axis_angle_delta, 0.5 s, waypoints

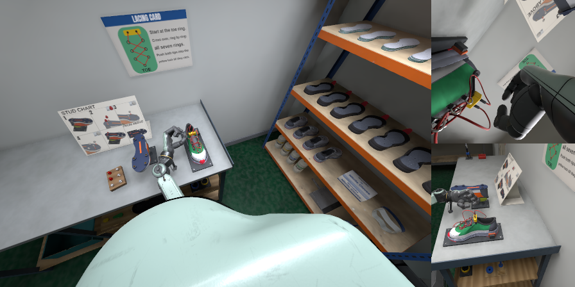R 665 -142 188, 22 -97 14, 97 23 10, 5, tips 23 39 128, 24 72 130, 7 52 89, -14 48 80. Base. Camera 94 -35 822, 51 -28 -81, -48 -88 0

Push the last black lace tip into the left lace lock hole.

position: 0.8 -3.0 -2.1; rotation: 0.58 0.56 0.59 0.3; gripper: 0.4; thumb: 0.0 0.1 0.1; index: 0.0 0.1 0.0; middle: 0.0 0.0 0.1; ring: 0.1 0.0 0.1
base: 0.0 0.0 0.0
